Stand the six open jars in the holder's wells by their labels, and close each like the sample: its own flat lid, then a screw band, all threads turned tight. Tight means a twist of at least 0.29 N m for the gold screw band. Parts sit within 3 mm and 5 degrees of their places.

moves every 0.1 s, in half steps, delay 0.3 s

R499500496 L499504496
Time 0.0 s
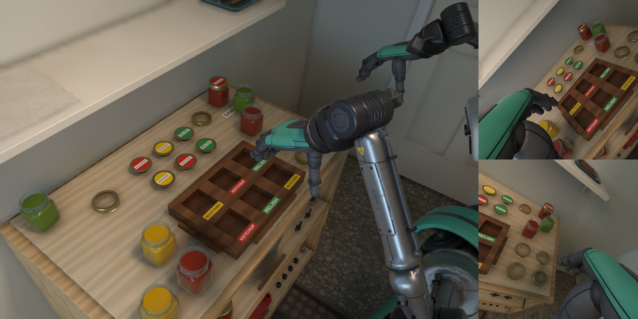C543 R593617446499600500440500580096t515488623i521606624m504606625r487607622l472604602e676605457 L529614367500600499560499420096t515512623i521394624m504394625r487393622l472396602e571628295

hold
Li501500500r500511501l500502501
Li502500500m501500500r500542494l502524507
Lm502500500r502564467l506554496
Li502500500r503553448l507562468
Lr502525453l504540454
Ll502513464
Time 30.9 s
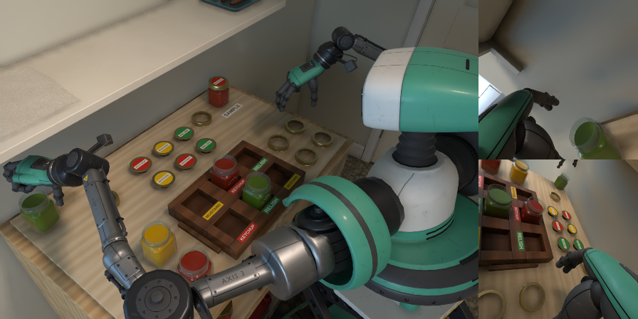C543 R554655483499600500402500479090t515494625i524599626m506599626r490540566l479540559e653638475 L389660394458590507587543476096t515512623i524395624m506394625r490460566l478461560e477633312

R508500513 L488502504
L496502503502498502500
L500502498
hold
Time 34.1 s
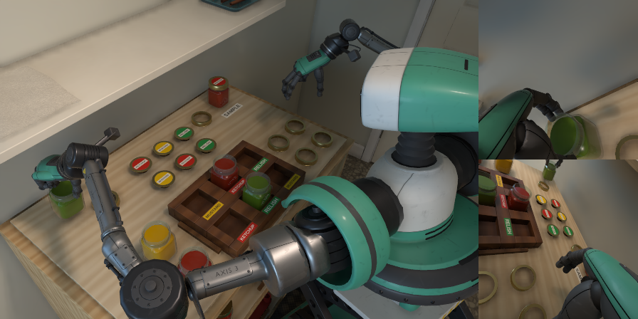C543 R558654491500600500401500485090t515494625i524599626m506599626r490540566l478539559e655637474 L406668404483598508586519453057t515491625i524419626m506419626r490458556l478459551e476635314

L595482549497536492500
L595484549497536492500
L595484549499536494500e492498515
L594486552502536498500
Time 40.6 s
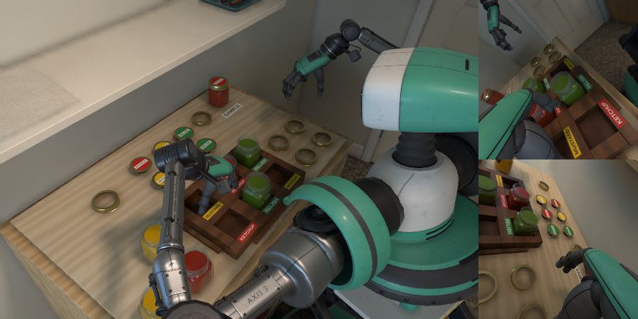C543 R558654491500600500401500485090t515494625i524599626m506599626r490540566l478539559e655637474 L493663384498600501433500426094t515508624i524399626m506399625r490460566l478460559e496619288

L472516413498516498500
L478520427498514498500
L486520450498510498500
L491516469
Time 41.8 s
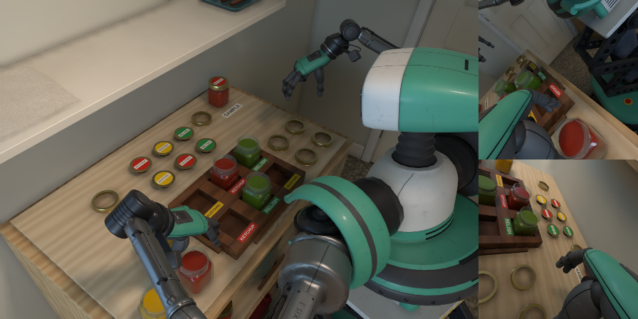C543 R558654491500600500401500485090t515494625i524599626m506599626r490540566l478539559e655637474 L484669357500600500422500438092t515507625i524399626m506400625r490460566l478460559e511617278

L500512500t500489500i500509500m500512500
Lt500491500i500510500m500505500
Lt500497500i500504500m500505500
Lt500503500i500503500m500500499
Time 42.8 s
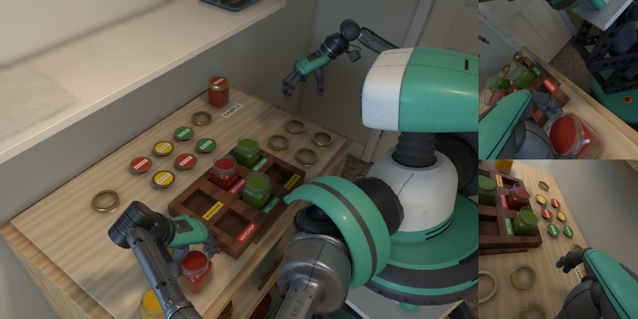C543 R558654491500600500401500485090t515494625i524599626m506599626r490540566l478539559e655637474 L484675357500600500422500438057t515489624i524417625m506417625r490460564l479460558e511617279

Lt501475496i499513499m500515497l500500498
Lt501479497i499511499m500513498r500500497l500500498
Lt500483498i499509499m500511498l500500498
L500500500t500487499i499507500m500509499r500499497l500499498
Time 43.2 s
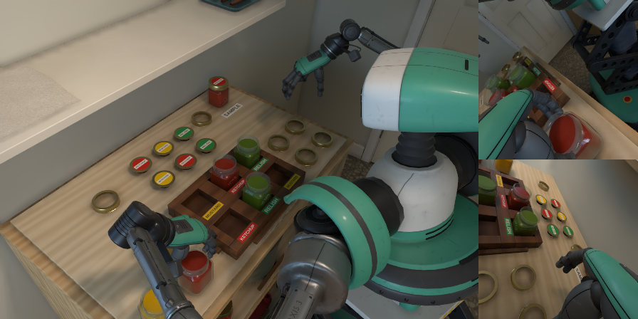C543 R558654491500600500401500485090t515494625i524599626m506599626r490540566l478539559e655637474 L484675357500600500422500438057t515489624i524417625m506417625r490460561l479460555e511617279

L500492500t500488499l500499498
L503480504r500499498l500499498
L511462520t500483498i499508499m500510498r500499498
L523452541t500480498i499509499m500511498l500499499
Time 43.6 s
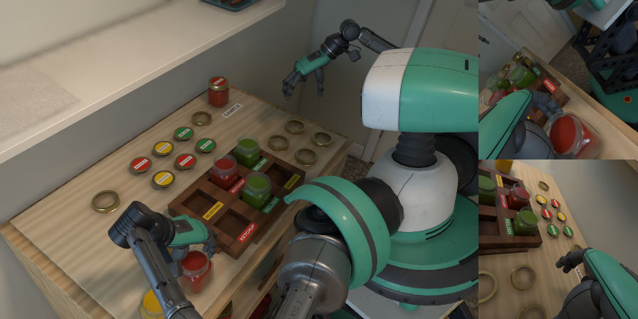C543 R558654491500600500401500485090t515494625i524599626m506599626r490540566l478539559e655637474 L484675357500600500422500438058t515490625i524418626m506417626r490459558l479460553e511617278

L535448563501502496500t500479498r499499499
L541454578503502491500r499498499
L547468588504502485500t500480498
L547480592503502481500
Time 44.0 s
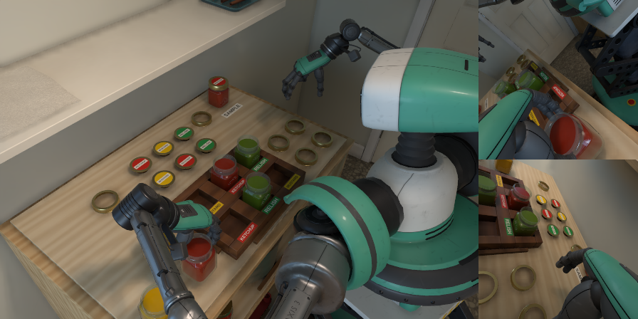C543 R558654491500600500401500485090t515494625i524599626m506599626r490540566l478539559e655637474 L488666365501600500421501438057t515490624i524418626m506418626r490458556l478459551e507617281

L542490582503502479500
L536496569505500483500
L526498548504500487500
L517500530503500491500
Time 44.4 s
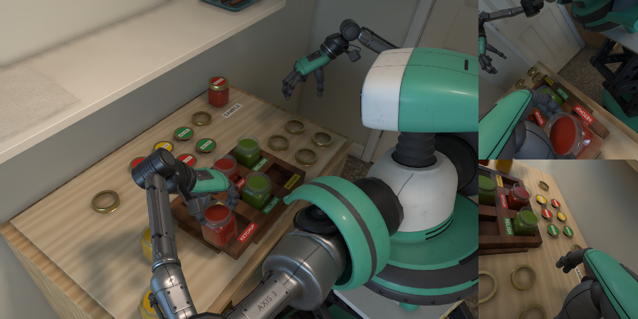C543 R558654491500600500401500485090t515494625i524599626m506599626r490540566l478539559e655637474 L498661383513599501421511440057t514490625i524418626m506418626r490457556l478458551e492622291

L508500513
L503500504
hold
hold
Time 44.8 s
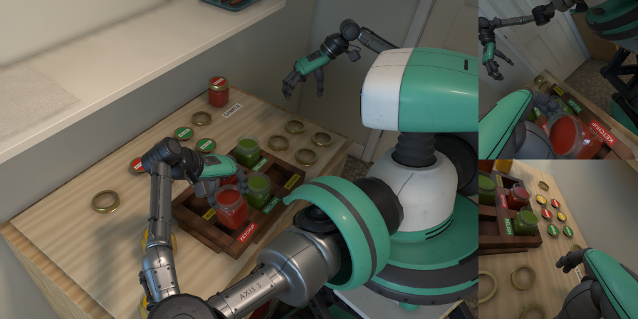C543 R558654491500600500401500485090t515494625i524599626m506599626r490540566l478539559e655637474 L502661391519598503422517440057t514490625i524418626m506418626r490457556l478458551e487624296

R502502500500502500500 L500500500
R506502501 L503500504 B500500502
R511502502500502500500 L503500506500502500500t502481498 B500500505
R515502504500502500500 L504498510500504500500 B500500508
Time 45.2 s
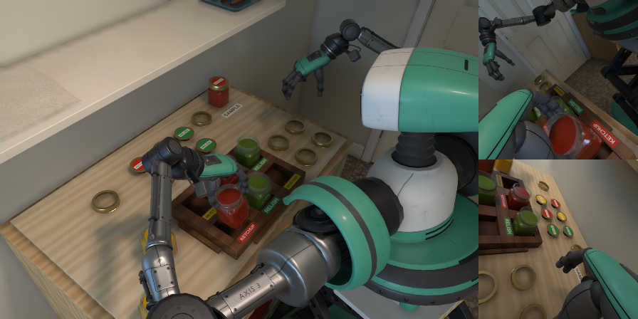C543 R558654491500600500401500485090t515494625i524599626m506599626r490540566l478539559e655637474 L502661391519598503422517440057t514490625i524418626m506418626r490457556l478458551e487624296

R519502505500504500500 L504498513500504500500 B500500510
R523502506500506500500 L507500515500504500500 B500500512
R528502508500506500500 L509500517500506500500 B500500514
R532502509500506500500 L509500521500508500500 B500500516
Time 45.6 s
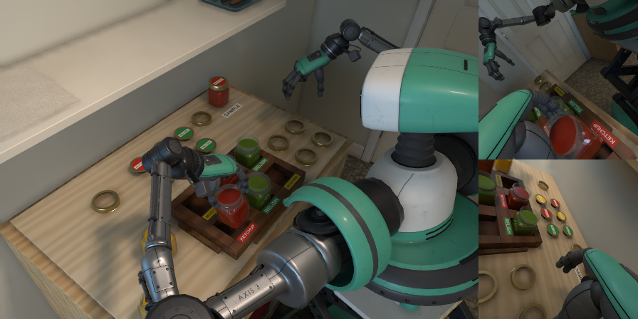C543 R558654491500600500401500485090t515494625i524599626m506599626r490540566l478539559e656637475 L502660391519598503422517440057t515490625i524418626m506418626r490457556l478458551e486626296

R534502511500506500500 L510500525502508500500 B500500517
R538502510500508500500 L510500527502506500500 B500500519
R540500512500508500500 L511498529500508500500 B500500521
R542500511500508500500 L513498530500508500500 B500500522
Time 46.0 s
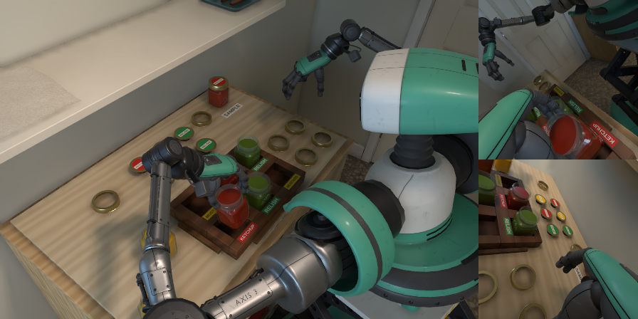C543 R558654492499600500401499485090t515494625i524599626m506599626r490540566l478539559e656637475 L502661391519598504422518440057t515490625i524418626m506418626r490457556l478458551e484628296

R545502513500510498500 L513500532500508500500 B500500523
R547502513500510498500 L513500532500510500500 B500500524
R547502513500510500500 L513500532500510500500 B500500524
R547502513500508500500 L513498532502510500500t500481498i500508499 B500500524
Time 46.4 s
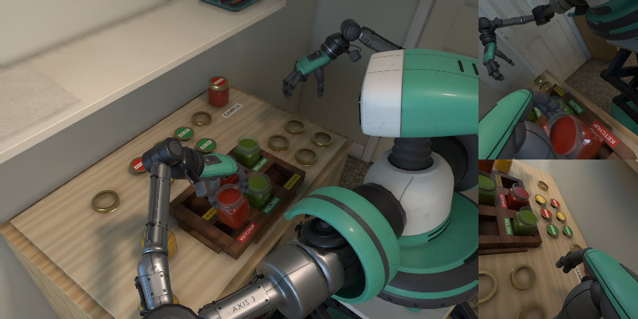C543 R558654491500600500401500486090t515494625i524599626m506599626r490540566l478539559e657636476 L502661391519598503422517440057t515490625i524418626m506418626r490457556l478458551e483633297

R547502513500508500500 L513498532502510500500 B500500524
R545502513500510500500 L513500532500510500500e480508540 B500500524
R545502513500510500500 L513500530500508500500 B500500523
R543500513500510500500 L511498531500508500500 B500500523
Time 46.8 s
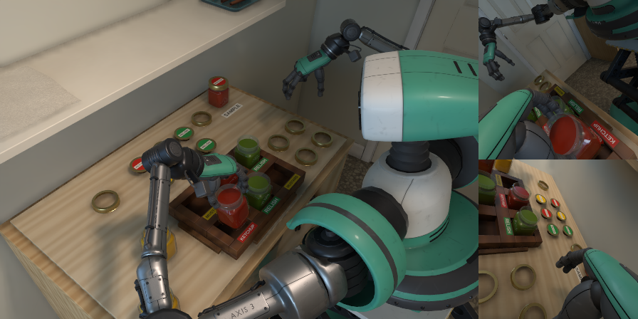C543 R558654491500600500401500485090t515494625i524599626m506599626r490540566l478539559e657634475 L502660391519598504422518440057t515490625i524418625m506418626r490457556l478458551e482637297

R542502511500508500500 L511498529500508500500 B500500522
R538502510500508500500 L510500527500508500500 B500500520
R536502510500508498500 L510500525500508500500 B500500518
R532502509500506498500 L510500523502506500500 B500500517
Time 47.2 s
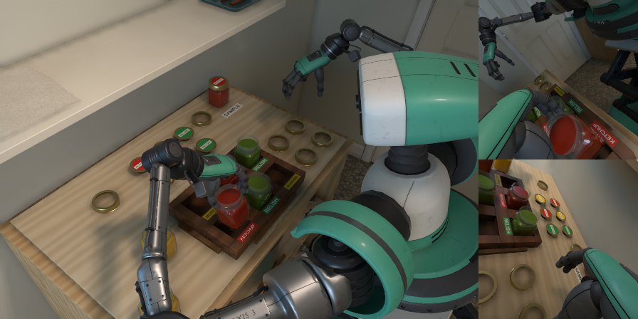C543 R558654491499600500401499485090t515494625i524599626m506599626r490540566l478539559e658631475 L502660391519598503422517440057t515490625i524418625m506418626r490457556l478458551e482638298

R528502508500504500500 L509500521502506500500 B500500515
R526502508500504500500 L509500517 B500500513
R521502507500504500500 L506498513500504500500 B500500510
R517502503500504500500 L504498510 B500500508
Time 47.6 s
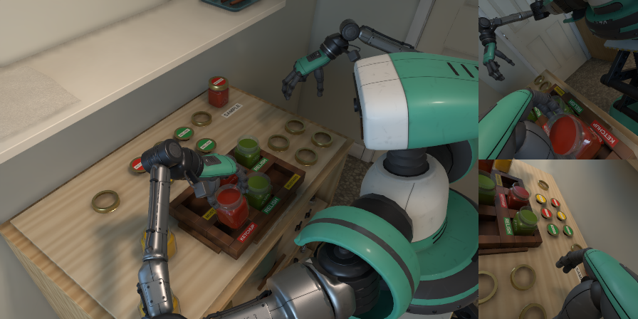C543 R558654491500600500401500485090t515494625i524599626m506599626r490540566l478539559e658629474 L502661391519598504422518440057t515490625i524418625m506418626r490457556l478458551e483640298

R511502502 L503498508500502500500 B500500506
R506502501
hold
hold
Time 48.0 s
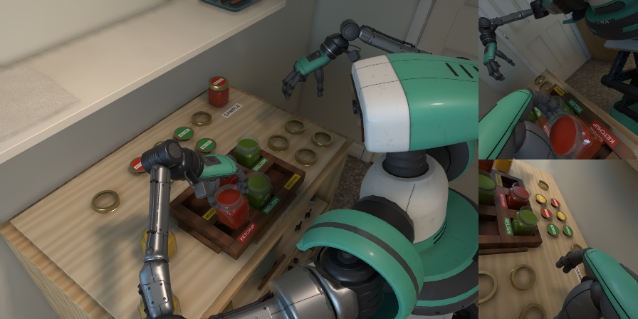C543 R557654491500600500401500485090t515494625i524599626m506599626r490540566l478539559e658628473 L502660391519598504422517440057t515490625i524418625m506418626r490457556l478458551e483641298

R502502500
hold
L500500500
hold
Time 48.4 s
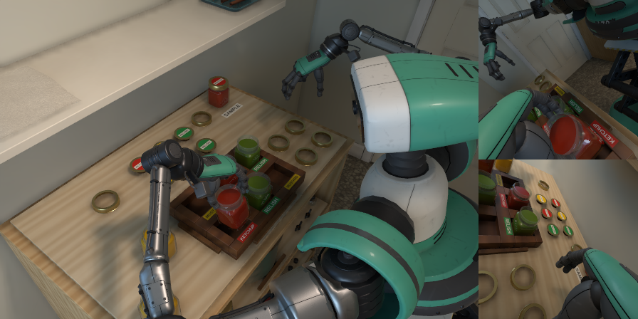C543 R558654491500600500401500485090t515494625i524599626m506599626r490540566l478539559e658627473 L502660391519598504422517440057t515490625i524418625m506418626r490457556l478458551e483641298

hold
L504512499
L504522499
L498520498
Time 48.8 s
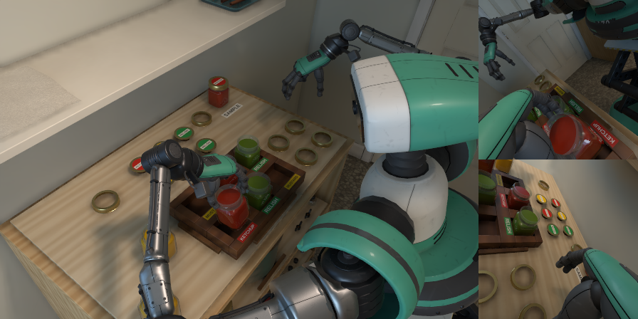C543 R558654491500600500401500485090t515494625i524599626m506599626r490540566l478539559e658627473 L502661391519598504422518440057t515490625i524418625m506418626r490457556l478458551e483641298

L489510498
L483504497
L483502497
L494506499499498504500
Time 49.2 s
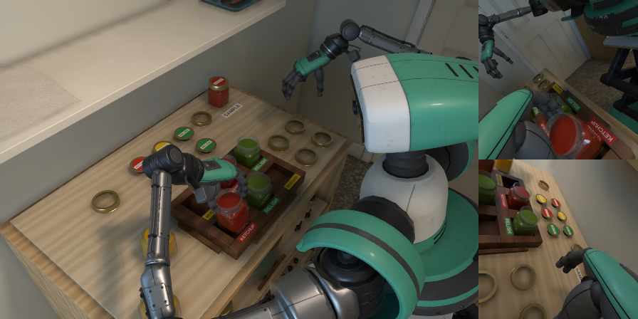C543 R558654491500600500401500485090t515494625i524599626m506599626r490540566l478539559e658627473 L501664391519598504422518440057t515490625i524418625m506418626r490457556l478458551e483642297

L506512501498500511500
L518520501497500519500
L525526502496500523500
L527528502496500523500
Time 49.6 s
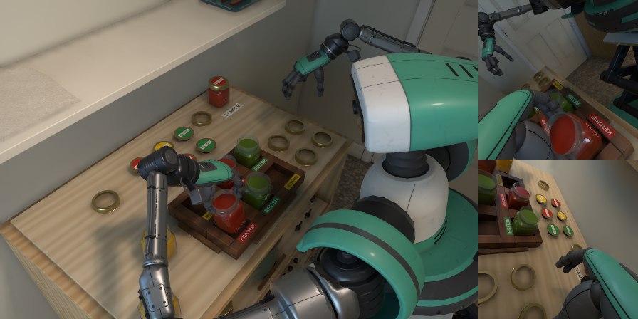C543 R558654491500600500401500485090t515494625i524599626m506599626r490540566l478539559e658627473 L501666391515599503422514439057t515490625i524418625m506417626r490457556l478458551e483642297

L523524502497500519500
L516516501498500512500
L508510501499500506500
hold
